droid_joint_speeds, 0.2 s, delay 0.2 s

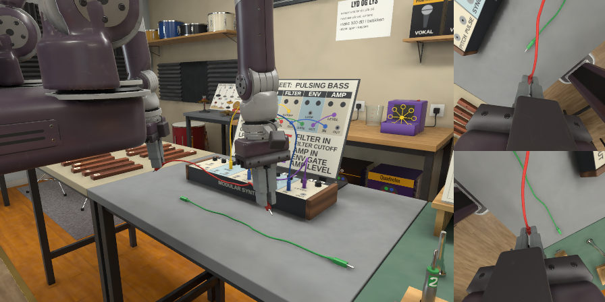R joints 11 23 47 106 -81 4 4, 339 -261 121, 3 -8 -100, 91 -41 6, 9. L joints -13 14 62 96 -45 1 -3, 351 125 119, 11 -1 -99, -87 -48 -10, 9. Torso joints 823. Base. Camera -130 -599 363, 71 67 -25, 68 -73 -2

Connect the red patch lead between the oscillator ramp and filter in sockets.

[-0.27, -0.42, 0.86, -0.56, 1.04, -0.86, -0.05, 1.00, 0.54, 0.03, 0.32, -0.30, 0.26, -1.02, 0.02, 1.00, 0.000, 0.000, 0.000, 0.00]
